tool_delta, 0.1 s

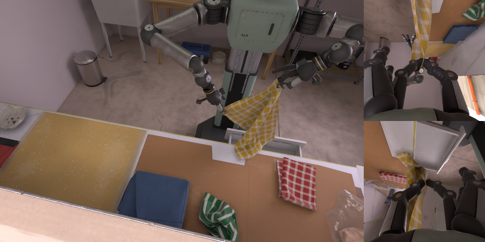R 221 911 770, 52 85 -10, -5 15 99, 0, tips 0 -7 146, 23 77 145, 0 10 148, -23 86 142. L 428 679 720, -69 72 2, -16 -13 -98, 0, tips 0 5 143, 23 -77 145, 0 -6 148, -23 -78 145. Base. Camera 1979, 0 79 61, 100 -1 0

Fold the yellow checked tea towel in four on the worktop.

R499497473507507504501t500528483i500500500m500461474r500501500 L498504491498500499500t500479487i500499500m500539473r500500500 B500500500
